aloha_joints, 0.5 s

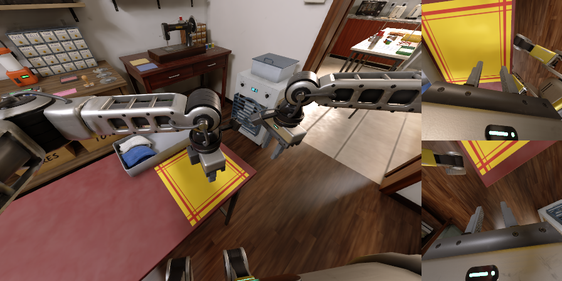R joints 102 60 -109 117 -88 78 -48, 386 -240 100, -1 3 -100, 97 24 0, 39. L joints 82 12 -88 108 -98 91 20, 333 -31 100, 1 -3 -100, -97 -25 0, 39. Torso joints 382. Base. Camera 120 -10 456, 68 -9 -73, -13 -99 0
[1.439, 0.206, -1.537, 1.892, -1.703, 1.586, 0.357, 0.35, 1.772, 1.048, -1.909, 2.043, -1.527, 1.357, -0.842, 0.35, 0.382, 0.000, 0.000, 0.000]

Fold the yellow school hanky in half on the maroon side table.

[1.439, 0.206, -1.537, 1.891, -1.703, 1.587, 0.357, 0.35, 1.772, 1.048, -1.909, 2.044, -1.528, 1.356, -0.842, 0.35, 0.382, 0.007, 0.001, 0.218]
